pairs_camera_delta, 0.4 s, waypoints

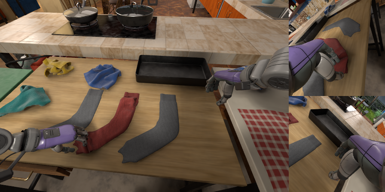R 260 -2 471, 0 66 75, -19 -74 65, 50, tips 15 15 124, 21 79 125, 4 80 125, -13 80 122. L -249 188 473, 11 61 79, -84 48 -26, 30, tips 15 -25 124, 21 -69 126, 4 -69 125, -12 -70 122. Base. Head 0 49. Camera 1305, 0 -66 -75

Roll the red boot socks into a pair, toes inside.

R: position x=+0 y=+0 z=+0 rotation rx=+0.0 ry=+0.1 rz=+0.0 grip=-1 thumb thumb_x=+0 thumb_y=+0 thumb_z=+0 index index_x=+0 index_y=+0 index_z=+0 middle middle_x=+0 middle_y=+0 middle_z=+0 ring ring_x=+0 ring_y=+0 ring_z=+0 | L: position x=+0 y=+7 z=+8 grip=-1 thumb thumb_x=+0 thumb_y=+0 thumb_z=+0 index index_x=+0 index_y=+0 index_z=+0 middle middle_x=+0 middle_y=+0 middle_z=+0 ring ring_x=+0 ring_y=-1 ring_z=+0 | head pan=+0.1 tilt=+0.0
